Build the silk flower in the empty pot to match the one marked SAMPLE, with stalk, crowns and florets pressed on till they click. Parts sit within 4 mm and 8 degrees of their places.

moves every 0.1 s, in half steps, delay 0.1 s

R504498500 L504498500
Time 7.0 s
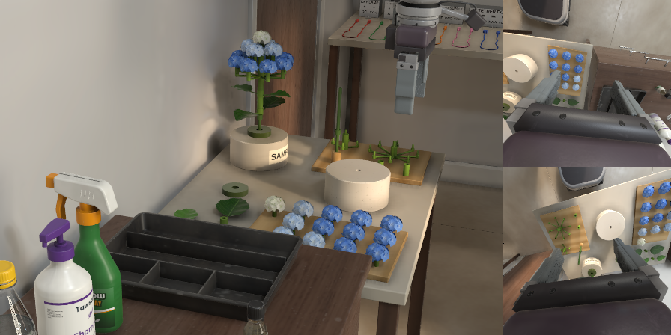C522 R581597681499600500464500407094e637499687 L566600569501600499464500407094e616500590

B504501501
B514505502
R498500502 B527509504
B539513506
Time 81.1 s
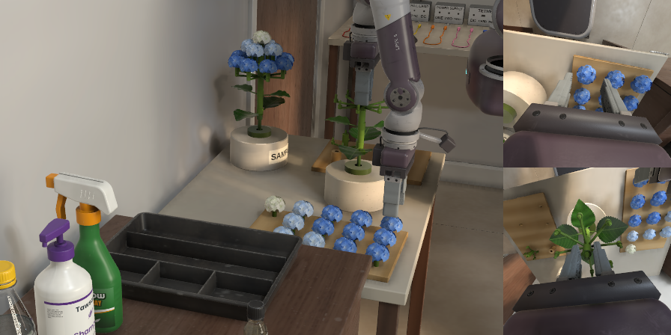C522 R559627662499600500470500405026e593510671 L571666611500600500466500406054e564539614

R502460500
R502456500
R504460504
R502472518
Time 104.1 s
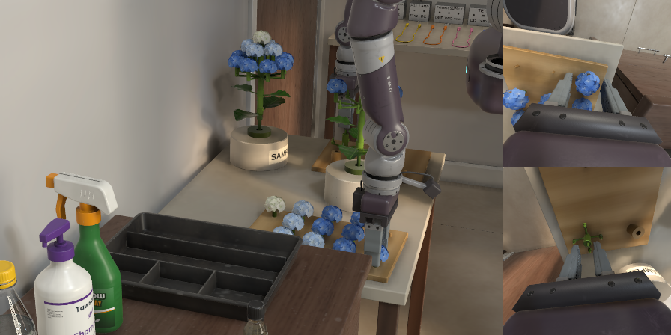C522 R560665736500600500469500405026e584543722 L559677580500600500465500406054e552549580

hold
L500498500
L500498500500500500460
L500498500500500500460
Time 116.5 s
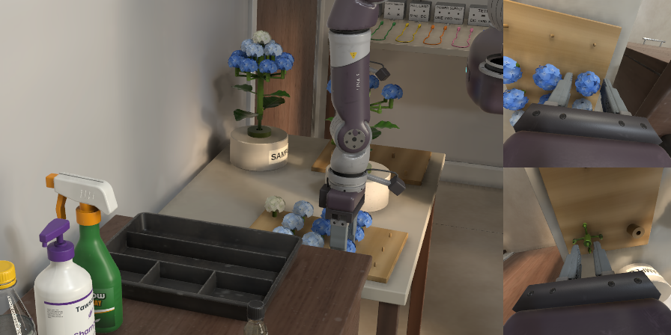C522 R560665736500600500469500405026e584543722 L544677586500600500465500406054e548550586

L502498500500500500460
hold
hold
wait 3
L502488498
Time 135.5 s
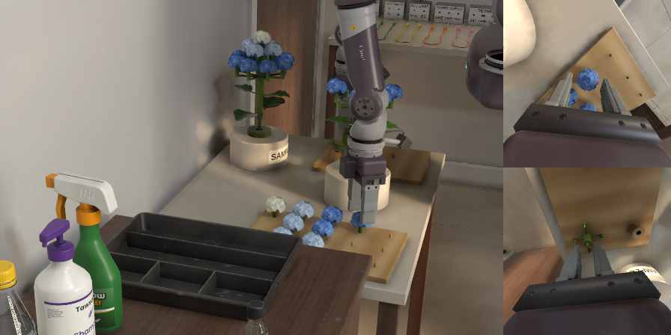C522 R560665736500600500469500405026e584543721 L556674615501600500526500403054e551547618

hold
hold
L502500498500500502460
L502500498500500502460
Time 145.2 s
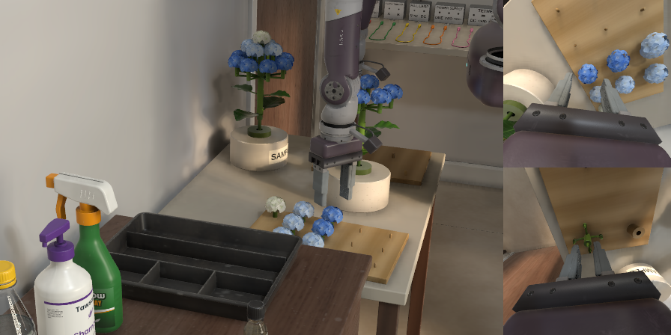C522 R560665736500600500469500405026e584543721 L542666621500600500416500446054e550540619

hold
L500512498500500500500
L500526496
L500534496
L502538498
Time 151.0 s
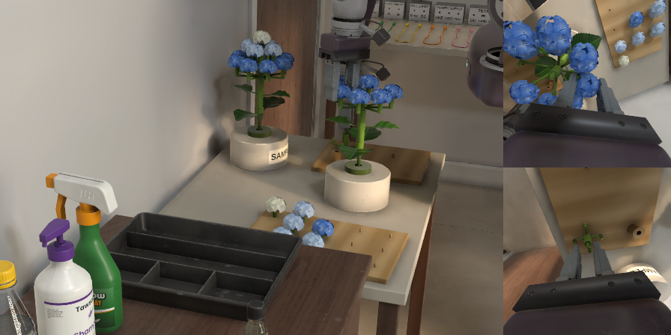C522 R560665736500600500469500405026e584544721 L546624654496600497417495445039e577508631

L502518496
hold
L504506496
L504498496
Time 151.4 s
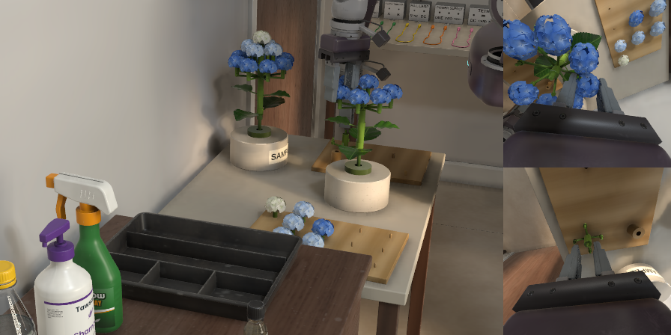C522 R561665736500600500469500405026e584544721 L546624654496600497417495445039e576509631

L504496496
hold
L502496496
hold
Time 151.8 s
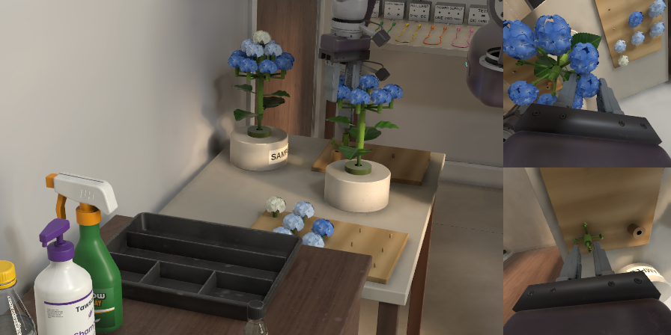C522 R560665736500600500469500405026e584544721 L546624654496600496417495445039e577508631

L502498498500500500500
hold
hold
hold
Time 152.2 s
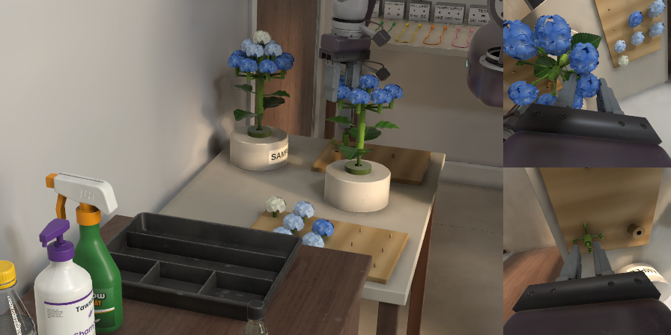C522 R560665736500600500469500405026e584543721 L546624654496600496417494445039e577508631

L502498496500500500515
hold
hold
hold
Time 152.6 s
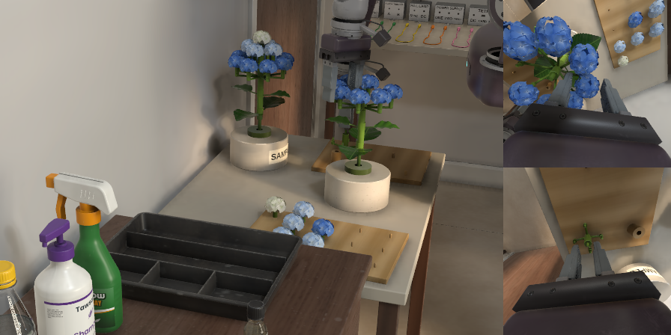C522 R560665736500600500469500405026e584544721 L546624654496600496417494445054e577508631

hold
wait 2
L502482498502500498500
L502460498
L500450498
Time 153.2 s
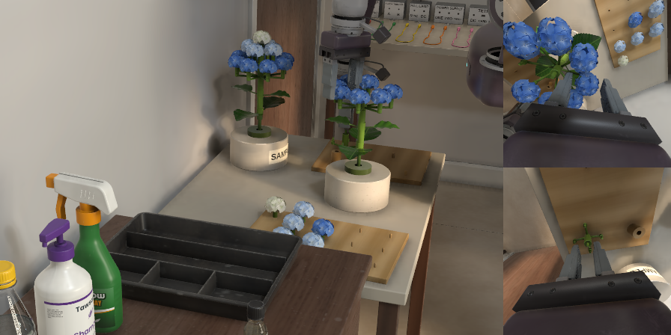C522 R560665736500600500469500405026e584544721 L546621654496600497417495445054e577507630

L500452496
L499464488
L496474478
L492486459500500498500
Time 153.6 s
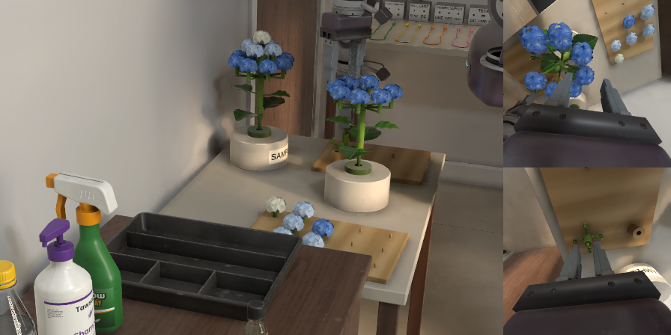C522 R560665736500600500469500405026e584544721 L546612653496600497417495444054e581502626

L488498439502500496500
L482512418504500496500
L478524399502500496500
L478536399
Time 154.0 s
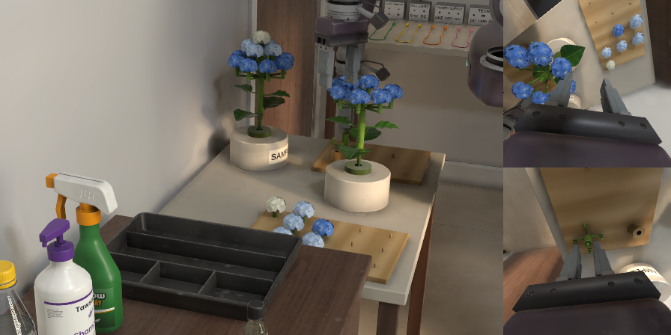C522 R560665736500600500469500405026e584544721 L543613638499600500417499445054e579500619

L481544408500502500500
L484556418
L485564428
L486576438
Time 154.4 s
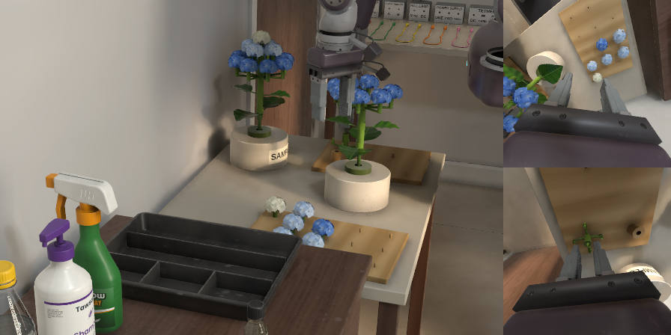C522 R560665736500600500469500405026e584544721 L539624619501600501416501445054e570504610

L490592443
L493604453
L494614463498502502500
L496616476
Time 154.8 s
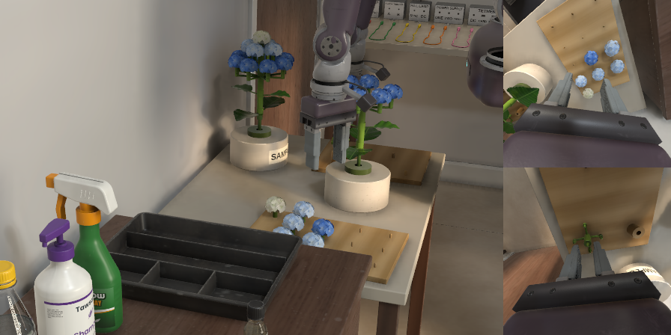C522 R560665736500600500469500405026e584544721 L536645608501600501416501446054e557519605

L499616486
L503600494
L502582498
L502560498
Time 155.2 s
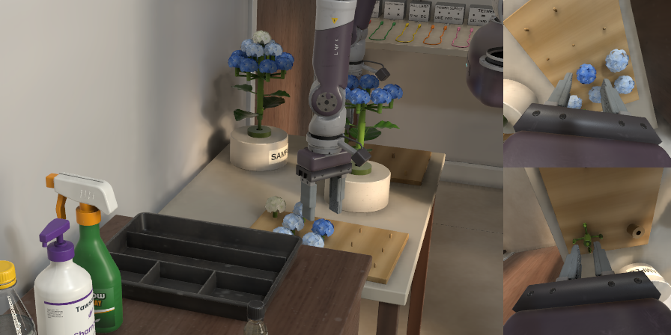C522 R560665736500600500469500405026e584543721 L536669605501600500416501446054e547541604

L504540500
L502522500
hold
L502500500
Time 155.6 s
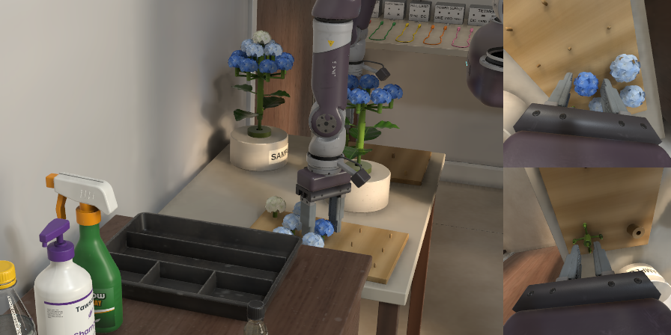C522 R560665736500600500469500405026e584543721 L536677605500600500416500446054e545551605

hold
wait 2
L502498500500500500460
L502498500500500500460
Re498502500 L500498500500500502490e508502499
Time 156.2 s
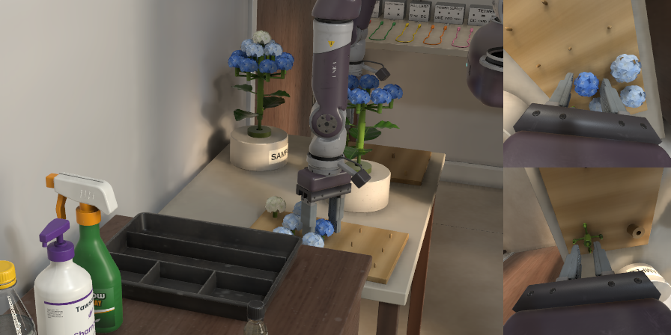C522 R560665736500600500469500405026e584544721 L536677605500600500416500446039e545551605

L502500498500500500490e508502501
L502498498500500500490e502500500
Re496500500 Le502500500
hold
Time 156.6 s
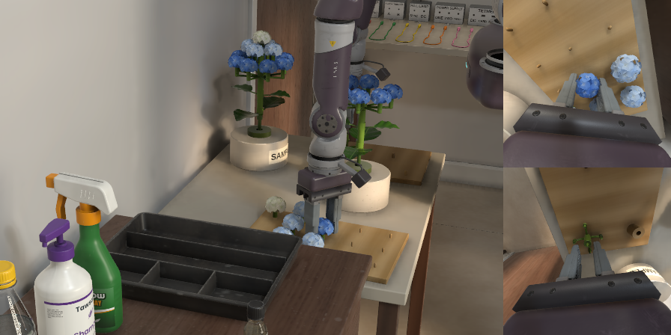C522 R560665736500600500469500405026e584543721 L536677605500600500416500446039e546551605

hold
L502490500
L502470500
L500444500
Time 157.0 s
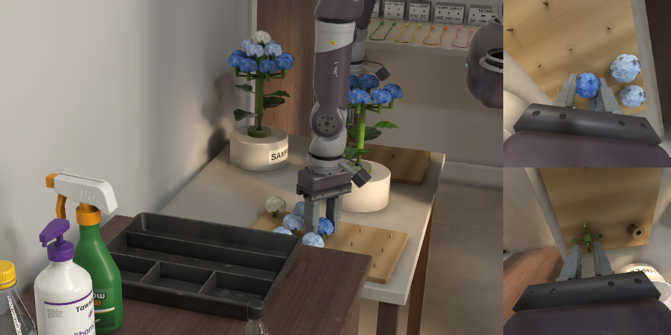C522 R560665736500600500469500405026e584543722 L536676605500600500416500446039e547550604

L500416500
L502392502
L505380507
L511376513
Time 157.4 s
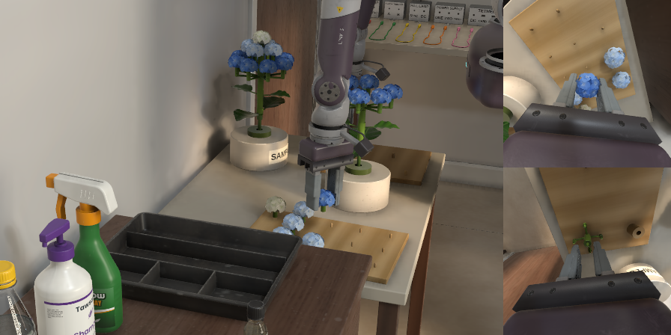C522 R560665736500600500469500405026e584543722 L536659606499600500416499446039e551534604

L516378522
L519382532500498498500
L526390541
L533404550
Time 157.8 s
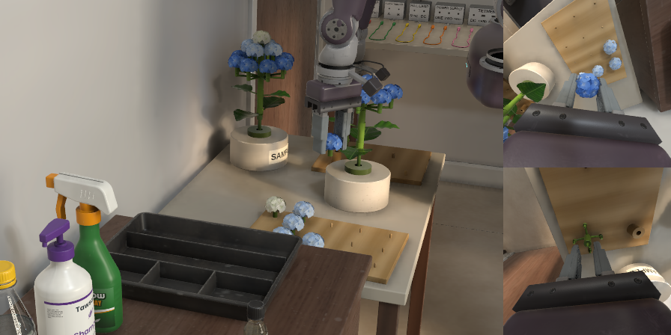C522 R560665736500600500469500405026e584543722 L538632610498600500416498446039e566511605

L538416560
L544432567
L545450573
L550462581502498496500
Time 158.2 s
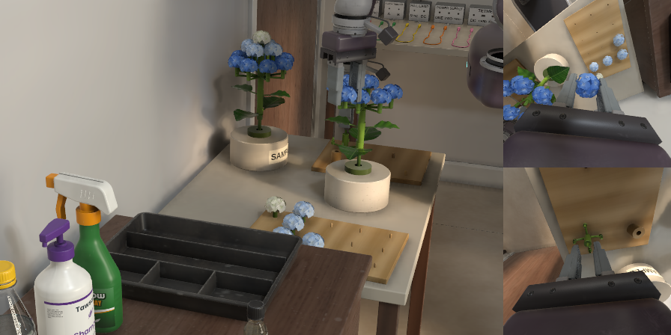C522 R560665736500600500469500405026e584543722 L546614623498600499416498445039e582498609

L557472590
L562482601
L566496607
L566506603
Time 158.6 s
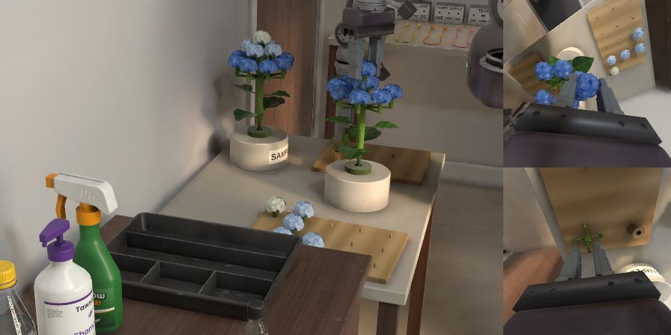C522 R560665736500600500469500405026e584543722 L557608643499600499417498445039e590495616

L559512592
L549518575
L535522552
L523524532
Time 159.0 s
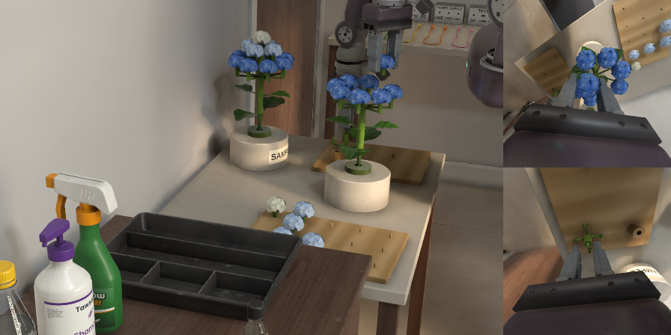C522 R560665736500600500469500405026e584543722 L569610663499600499417499445039e594499628

L513524515
L506522505
hold
L502502498
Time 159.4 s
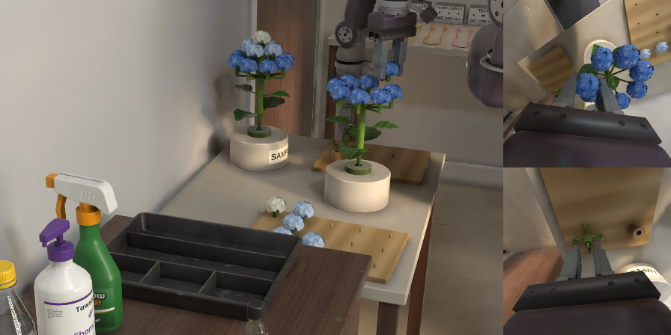C522 R560665736500600500469500405026e584543722 L572616668500600500417500445039e593502633

hold
hold
L498508496498500504500
L496518496495500508500
